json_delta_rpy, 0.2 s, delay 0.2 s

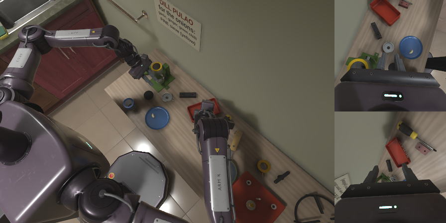R 533 -242 200, 52 25 -82, -74 -34 -57, 68. L 527 68 157, 6 -55 -83, -99 -11 0, 24. Base. Camera 237 -373 952, 24 32 -92, 62 -78 -11

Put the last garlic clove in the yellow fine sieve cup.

{"left": {"position": {"x": -25.9, "y": -14.6, "z": -21.6}, "rotation": {"roll": 0.1, "pitch": 0.1, "yaw": -8.1}}}
